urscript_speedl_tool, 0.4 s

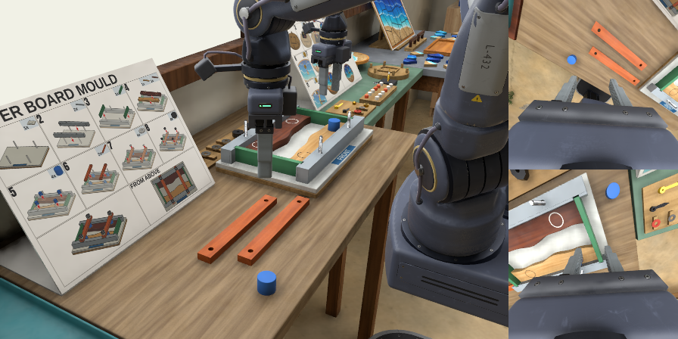R 199 384 1242, 0 100 0, 71 0 71, 42. L 17 323 676, 0 100 0, 3 0 100, 62. Base. Camera 515, 0 45 89, 100 0 0

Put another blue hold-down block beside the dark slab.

speedl(in_tool([0.178, 0.096, 0.026, 0.00, 0.00, 0.00]), a=5) # right
rq_move(157) # right
speedl(in_tool([0.000, 0.000, 0.000, 0.00, 0.00, 0.00]), a=5) # left
rq_move(112) # left
set_base([0.000, 0.000, 0.000])
